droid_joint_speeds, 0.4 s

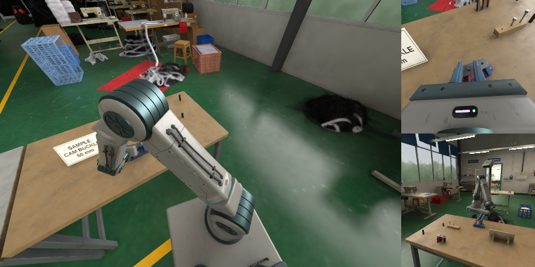R joints -44 34 11 116 -99 49 -39, 514 344 88, 81 -7 -58, -8 -100 1, 24. Torso joints 456. Base. Camera -2 125 665, 63 -21 -75, -32 -95 0

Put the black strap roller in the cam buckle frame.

[0.12, -0.16, -0.04, -0.01, 0.04, -0.11, -0.20, 0.72, 0.000, 0.000, 0.000, 0.000]
